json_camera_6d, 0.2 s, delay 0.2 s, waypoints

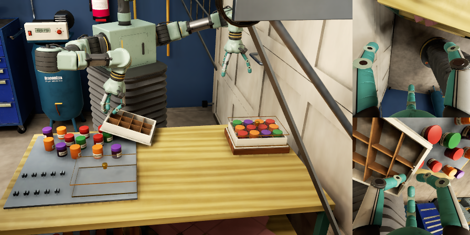R -291 -34 1503, -28 86 42, -96 -29 -5, 27, tips 0 -22 147, 19 10 146, -18 10 147. L 271 -232 1659, -1 89 45, -62 35 -70, 142, tips 0 82 147, 71 -41 147, -71 -41 147. Base. Camera 769, 0 -89 -45
{"right": {"position": [-0.291, -0.034, 1.503], "rotation": [-0.075, 0.415, -0.907, -0.956, -0.289, -0.053], "gripper": 0.027, "thumb": [0.000, -0.022, 0.147], "index": [0.019, 0.010, 0.146], "middle": [-0.018, 0.010, 0.147]}, "left": {"position": [0.271, -0.232, 1.659], "rotation": [0.783, 0.284, -0.554, -0.622, 0.347, -0.701], "gripper": 0.142, "thumb": [0.000, 0.082, 0.147], "index": [0.071, -0.041, 0.147], "middle": [-0.071, -0.041, 0.147]}, "base": [0.000, 0.000, 0.000]}

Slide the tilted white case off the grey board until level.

{"right": {"position": [-0.295, -0.031, 1.504], "rotation": [-0.078, 0.414, -0.907, -0.953, -0.298, -0.054], "gripper": 0.027, "thumb": [0.000, -0.022, 0.147], "index": [0.019, 0.011, 0.147], "middle": [-0.019, 0.011, 0.147]}, "left": {"position": [0.272, -0.232, 1.660], "rotation": [0.778, 0.286, -0.559, -0.628, 0.346, -0.697], "gripper": 0.142, "thumb": [0.000, 0.082, 0.147], "index": [0.071, -0.041, 0.147], "middle": [-0.071, -0.041, 0.147]}, "base": [0.000, 0.000, 0.001]}
